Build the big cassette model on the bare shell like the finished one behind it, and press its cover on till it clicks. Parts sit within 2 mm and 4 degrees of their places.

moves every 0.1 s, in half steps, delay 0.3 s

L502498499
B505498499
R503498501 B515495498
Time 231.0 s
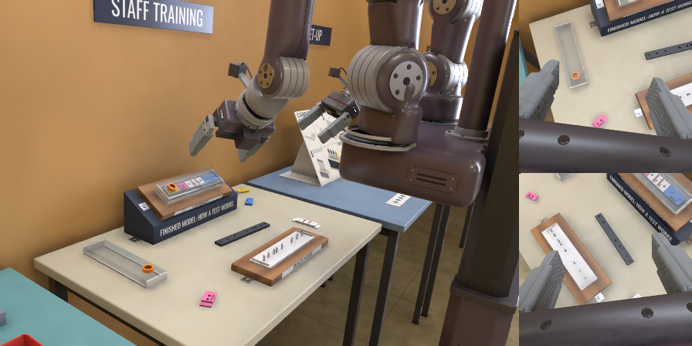C516 R539553526428564474457488589094e589448532 L483552450455569557587517547094e521444420

L498500505 B524492498
B524491498
B514494498
hold
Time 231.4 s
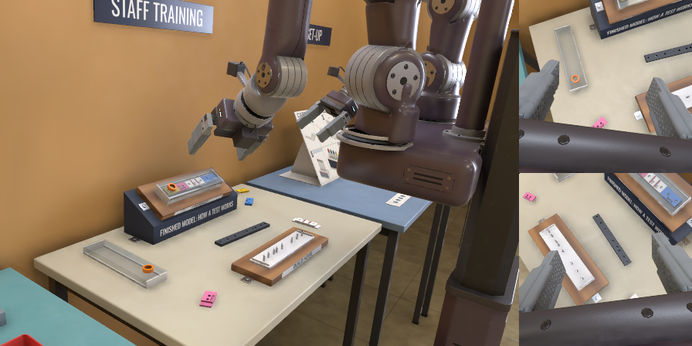C516 R537552529428564475457487590094e587448534 L482551453455568558587518547094e519444422

hold
hold
hold
hold
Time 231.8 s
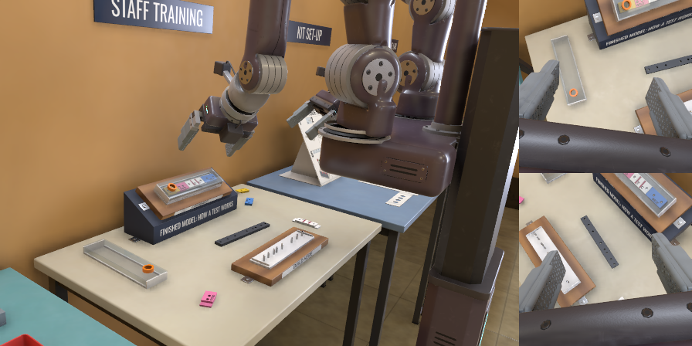C516 R533553536428564474458488590094e584448540 L477552461456569557587517546094e515444429

hold
hold
hold
R504498495
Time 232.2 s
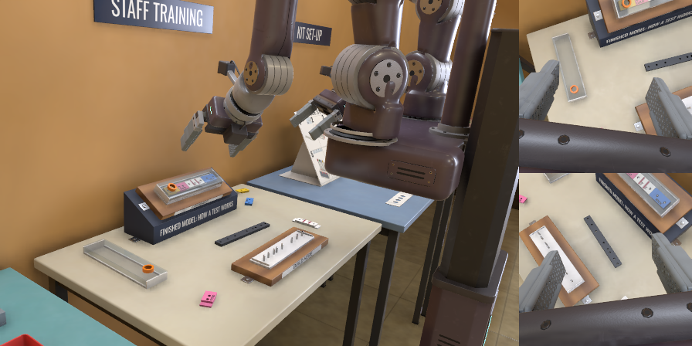C516 R534553535428564475458488590094e584448540 L478552459456569558587517546094e515444428

hold
R501504502 L500504500
R499518503e500518500 L501518502e500518500
R501532502e502534499 L501532502e503534501
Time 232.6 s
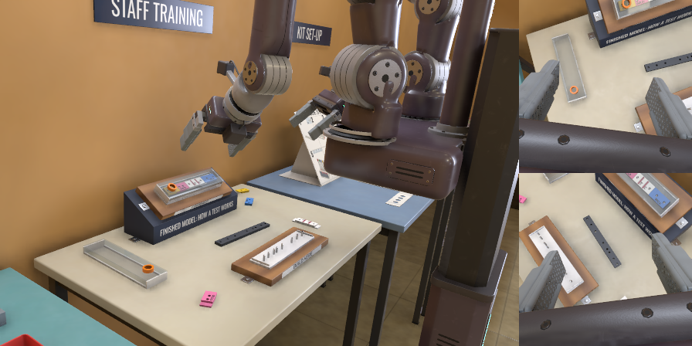C516 R534553535428564475458488590094e584448540 L478552459456569558587517546094e515444428

R502542499e498544501 L502544499e497544499
R502548499e495548507 L502548499e490550499
R500548500e496548505 L500548500e495548498
R500546500e500546500 L501544502e500546500
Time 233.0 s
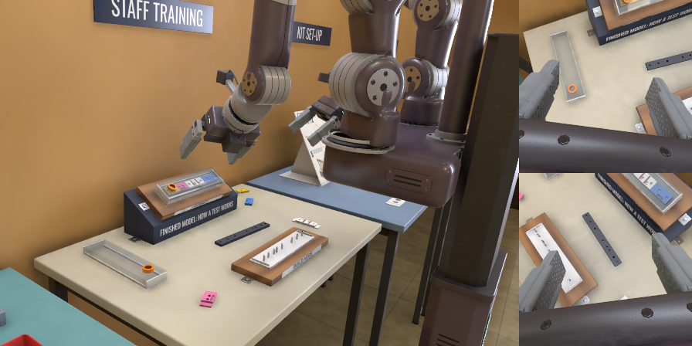C516 R534558535428564475458488590094e584452540 L478557459456569558587517546094e515448428

R503544501e502544499 L503542501e500544500
R503544501e502544499 L502542499e500544500
R502540499e501542497 L502540499e503542501
R502540499e501540497 L502540499e503542501
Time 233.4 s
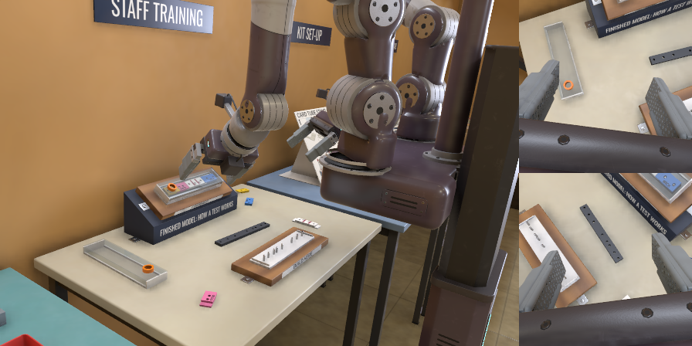C516 R534569535428564475458488590094e583462541 L478568459456569558587517546094e514459428

R500540500e502540499 L500540500e503542501
R500534500e503536494 L501534502e508536502
R502520499e507524492 L503520501e512524505
R503506501e506510494 L502506499
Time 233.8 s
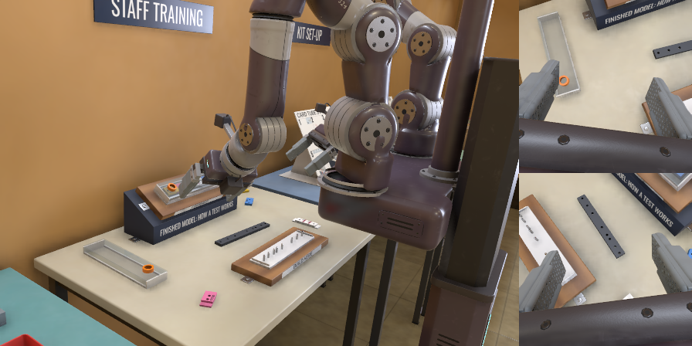C516 R534580535428564475458488590094e583474541 L478578459456569558587517546094e514470428

Re502504499
hold
hold
L511506524495514496460e499502514
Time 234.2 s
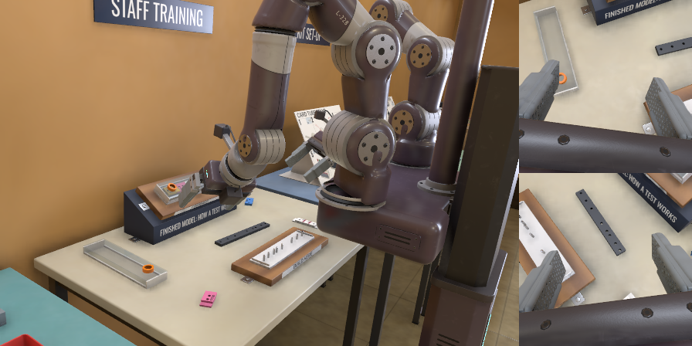C516 R534582535428564475458488590094e584477540 L478581459456569558587517546094e516473428

L522514549491528491460e502502533
Re496500505 L530520570485540490467e498504547
L534524584483548489500e486502558
L538532591480554488500e473508567
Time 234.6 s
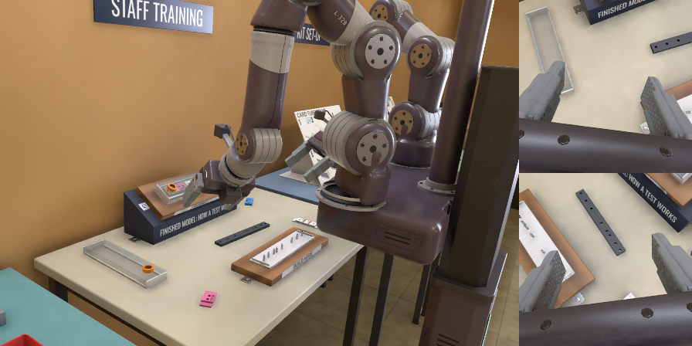C516 R534582535428565475458488590094e584477540 L479582463461571559590516540068e515473430

L539538592479556491500
L539542592478556494500
L538546591479554495500
L537550589477552496500
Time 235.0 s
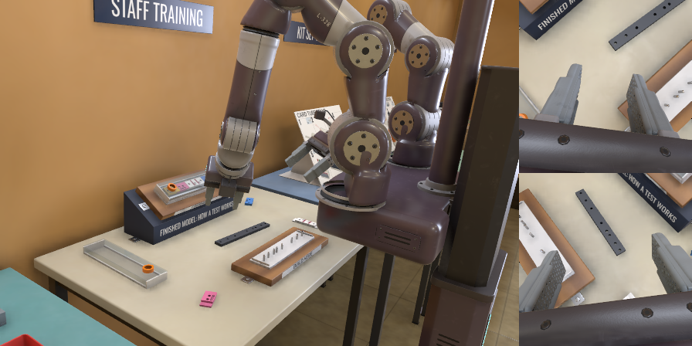C516 R534582535428564475458488590094e584477541 L487588481489581557599511502050e513475442

L535552585478550498500
L534554582480548502500
L529552573484544504500
L524542560489534504500
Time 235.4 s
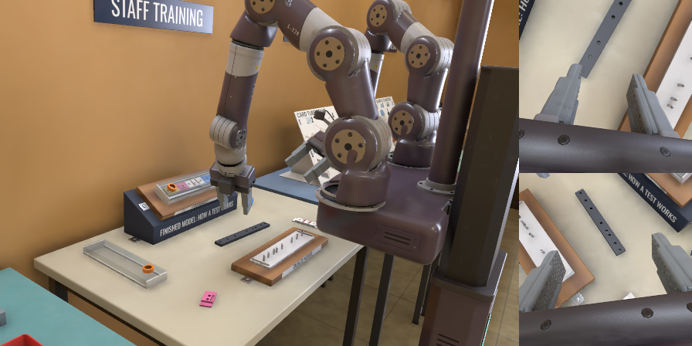C516 R534582535428565475458488590094e584477540 L495599502512590541592505462050e507480462

L517530543492524502500
L510514522496514502500
hold
hold
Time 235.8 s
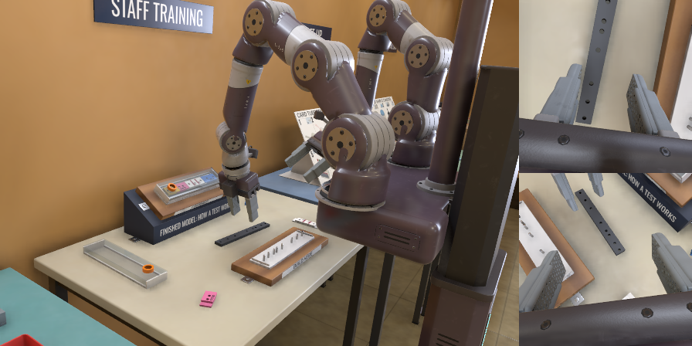C516 R534582535428564475458488590094e584477540 L501610517520595525577500437050e506490481

hold
hold
hold
hold
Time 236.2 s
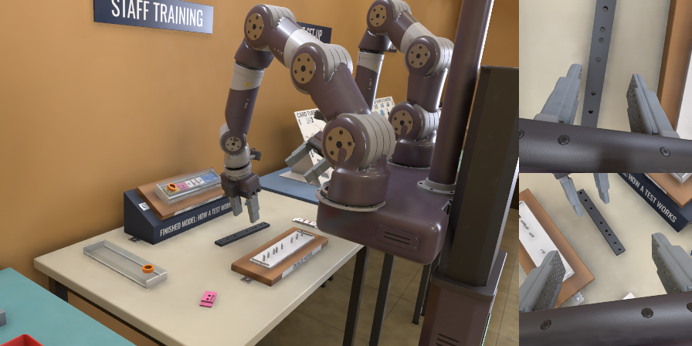C516 R534582535428564475458488590094e584477541 L502611518521595524575500434050e507492485

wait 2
L501520506500498500500
L501544515
L501550515499498498500
L501542511500498500500
L502532504
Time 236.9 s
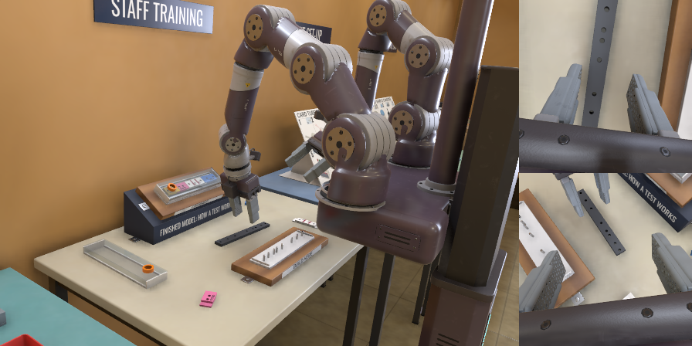C516 R534582535428564475458488590094e584477541 L502613519520595524575500434050e506493486

L501520502
L500510500
hold
hold
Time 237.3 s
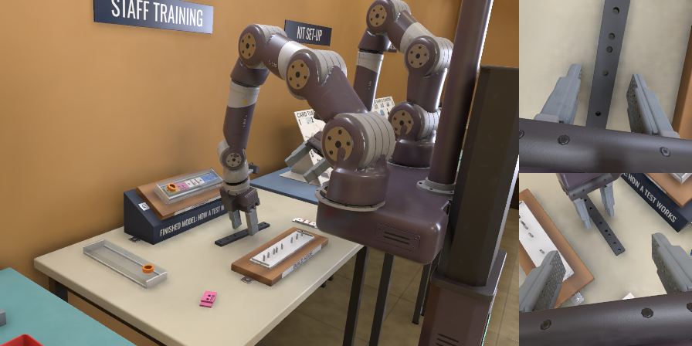C516 R534582535428564475458488590094e584477541 L502622522521595523576500435050e504502490

hold
L502498499500500500468
hold
hold
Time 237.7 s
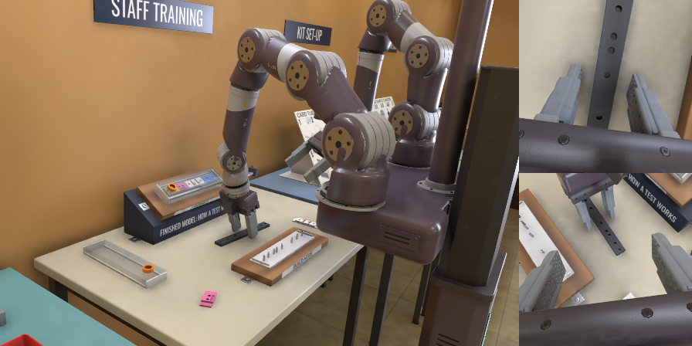C516 R534582535428564475458488590094e584477541 L502624522520595524576500435050e504503491

hold
L501482497
L501452497
L503426496500488500500
L505412493498470501500
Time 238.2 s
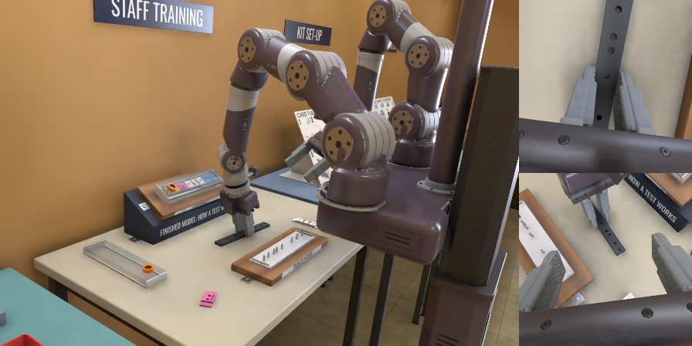C516 R534582535428564475458488590094e584477541 L502624522521595524576500435023e504503491

L508420489497454499500
L510442485499442498500
L510458485499436498500
L510468485497434499500
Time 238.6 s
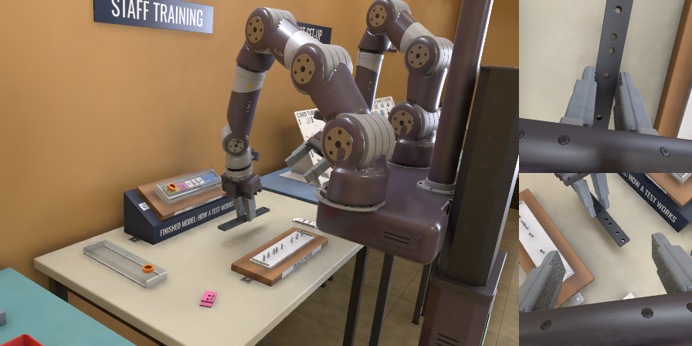C516 R534582535428564475458488590094e584477541 L502607521516595526585500447023e511487483

L510474485497434499500
L510478485500434500500
L510480485500434500500
L509482484499434498500
